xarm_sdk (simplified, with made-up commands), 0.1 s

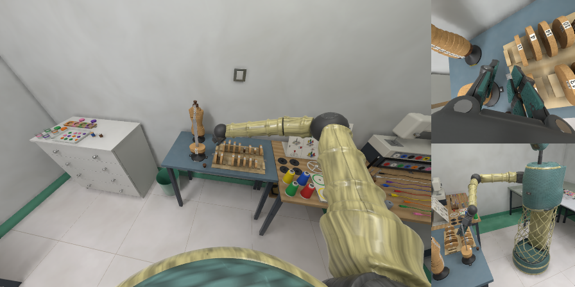R 931 -173 165, 61 -3 -79, -68 -54 -50, 29. Base. Head -10 40. Camera 134 -16 822, 75 -14 -64, -18 -98 0
arm.set_servo_cartesian([930.5, -173.5, 164.6, -147.4, -20.4, -64.1])
arm.set_gripper_position(218)
base.move(0.0, 0.0, 0.0)
head.move(-10.2, 40.1)

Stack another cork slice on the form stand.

arm.set_servo_cartesian([941.3, -194.1, 164.2, -157.3, -16.6, -52.4])
base.move(0.1, 0.0, 0.0)
